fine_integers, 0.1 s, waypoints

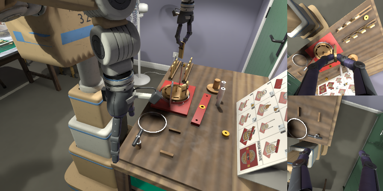R 364 -334 1051, 0 1 -100, 18 -98 -1, 126, tips 0 -75 146, 0 74 147. L 394 256 1086, 0 0 -100, 54 84 0, 2, tips 0 10 145, 0 -9 146. Base. Camera 516 -590 1394, -29 74 -61, 93 36 0
36426,-33416,105141,-31229,-2777,24,12610,0,-7474,14596,0,7407,14693,39401,25588,108600,8866,30113,-20,180,0,971,14473,0,-869,14571,0,0,0

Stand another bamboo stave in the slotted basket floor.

36420,-33421,105109,-31220,-2774,31,12610,0,-7477,14602,0,7407,14695,40604,19339,109174,6070,30778,-199,44,0,-724,13581,0,1723,13084,56,-29,-1
